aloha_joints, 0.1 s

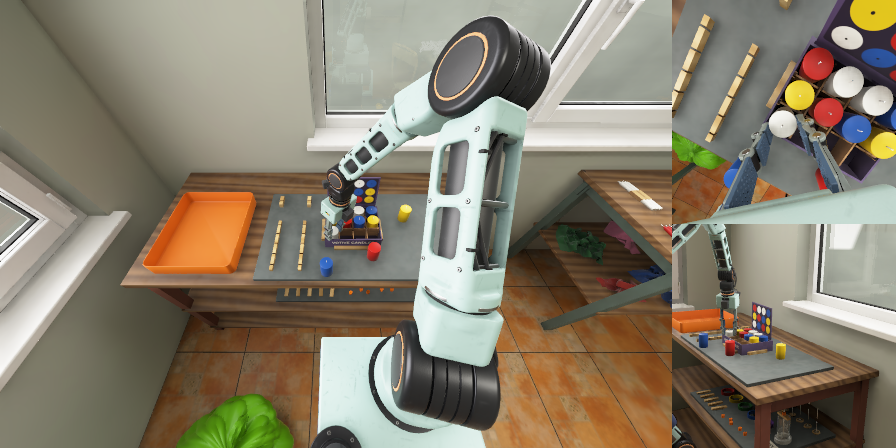R joints 12 40 33 116 -39 27 2, 477 141 89, 10 10 -99, 71 -70 0, 43. Torso joints 347. Base. Head 0 52. Camera -5 135 737, 62 0 -78, 0 -100 0
[0.206, 0.703, 0.575, 2.019, -0.674, 0.473, 0.041, 0.31, 0.347, 0.000, 0.000, 0.000, 0.000, 0.900]

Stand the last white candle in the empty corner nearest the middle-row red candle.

[0.204, 0.704, 0.573, 2.020, -0.675, 0.471, 0.042, 0.38, 0.347, 0.000, 0.000, 0.000, 0.000, 0.900]
